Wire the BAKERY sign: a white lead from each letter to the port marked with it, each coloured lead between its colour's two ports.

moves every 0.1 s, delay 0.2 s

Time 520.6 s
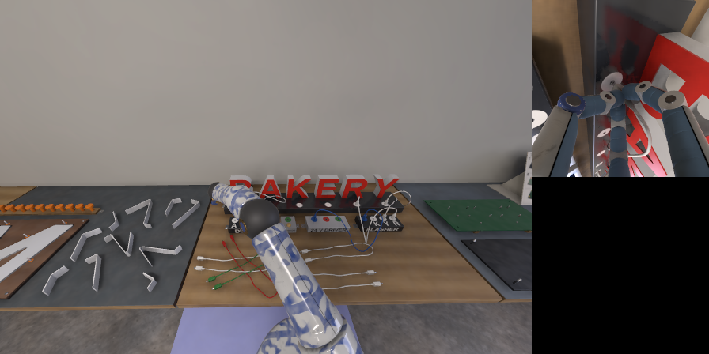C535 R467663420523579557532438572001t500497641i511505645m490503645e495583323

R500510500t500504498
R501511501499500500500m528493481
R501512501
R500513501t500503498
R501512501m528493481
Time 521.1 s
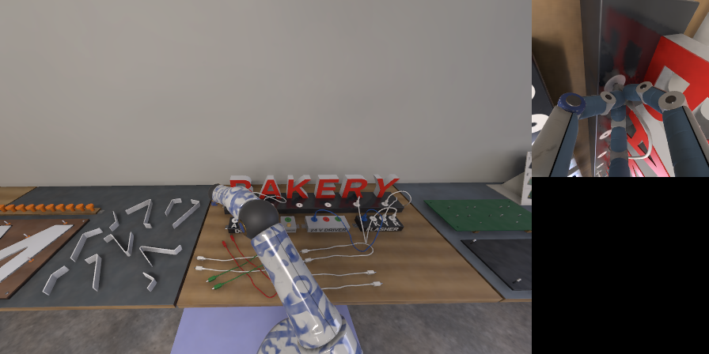C535 R466664420523579557532438572001t500497641i511505645m490503645e494583323

R501512501
R500502501500500500500t500507495i476487483m523488483
R500502502499500500500
Rt500508495m524489484
Rm524491484
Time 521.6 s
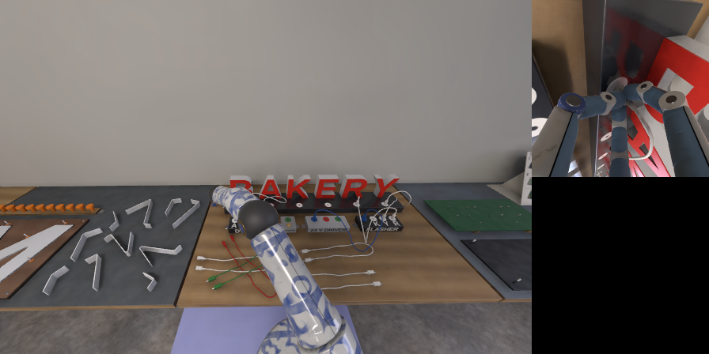C535 R466665420523578558532438571001t500498641i511505645m490503645e494583323

Ri476489484
hold
Rt500508495i478491486m522491486
R501503501t500503498i489495495m510496495
R501501501t500499500i500500501m500500501
Ri501500500m499501500
R501501500t500498500i501501500m499501500
Rt500498500i501502499m499502499
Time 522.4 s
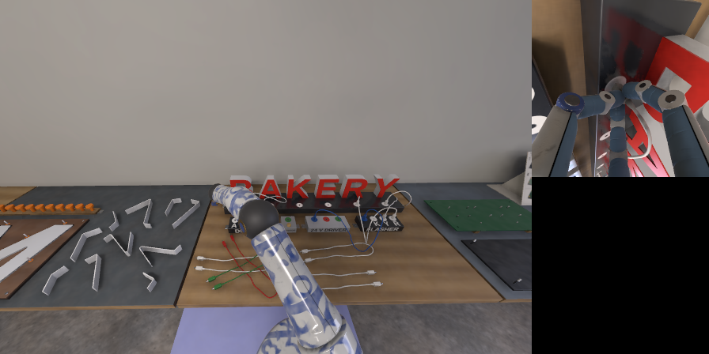C535 R467664420523579557532439572005t500496641i514504646m488503645e495583323

R500500500t500496500i502502499m497502499
Rt500489504i504505500m495505501
R500500500t500488504i505506500m495505501
R500499499t500490504i503504501m497505502
R499498498t500494502i500502501
R498495496i499500501m499502501
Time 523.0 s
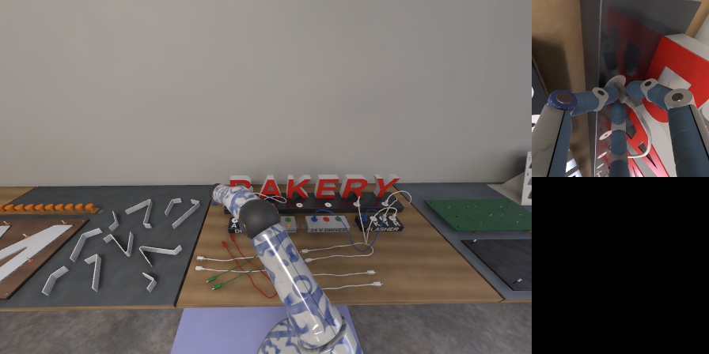C535 R467664420523579557532439572018t500486644i517509646m484507645e495583323

R498492494t500498501
R496485490
R494478485
R492469479
R491462475499501500500
